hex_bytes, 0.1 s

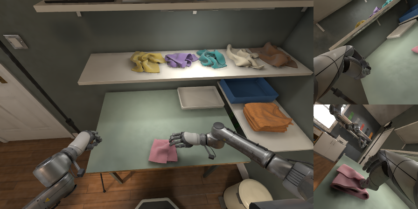R 102 747 329, -66 74 7, -74 -67 8, 32, tips 15 26 134, 25 75 135, 6 75 135, -11 76 131. L -297 641 303, 12 91 41, -25 42 -87, 0, tips 18 -46 133, 25 -55 136, 6 -53 134, -12 -55 131. Base. Camera 1623, 0 76 65, 100 0 0

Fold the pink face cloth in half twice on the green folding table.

81282885E800800800AFF800800800800800800800800800800800800800800800800800800FF0800800800800800800800800800800800800800800800
